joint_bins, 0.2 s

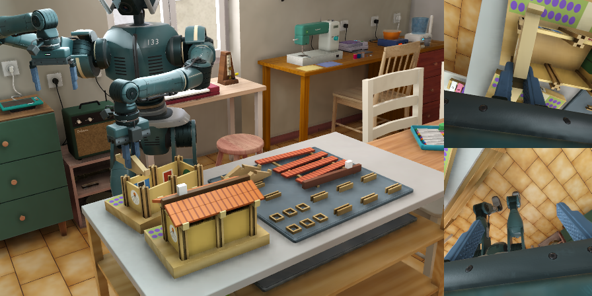R joints 129 57 -103 120 -62 98 -118, 350 -225 355, 0 0 -100, 0 -100 0, 110. L joints 86 5 -81 46 -99 93 -96, 602 53 189, 0 0 -100, -68 73 -1, 15. Torso joints 405. Base. Camera 1804 352 718, -93 -3 -38, -2 100 -4

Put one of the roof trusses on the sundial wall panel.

128 128 128 128 128 128 128 255 127 128 127 128 128 127 127 0 128 128 128 128
